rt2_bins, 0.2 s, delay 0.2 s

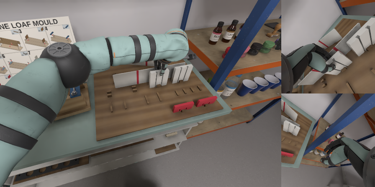R 481 -400 282, 0 0 -100, 99 -17 0, 21, tips 13 22 105, 20 56 105, 6 56 105. L 609 -89 100, 0 0 -100, -97 -26 0, 21, tips 13 -22 104, 18 -56 105, 4 -56 105. Base. Head 0 40. Camera 164 -3 468, 65 0 -76, 0 -100 0

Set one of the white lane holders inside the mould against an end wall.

0 128 128 128 128 128 128 188 128 128 128 128 128 128 128 128 128 128 128 128 128 128 128 217 128 128 128 128 129 128 128 130 128 128 128 128 128 128
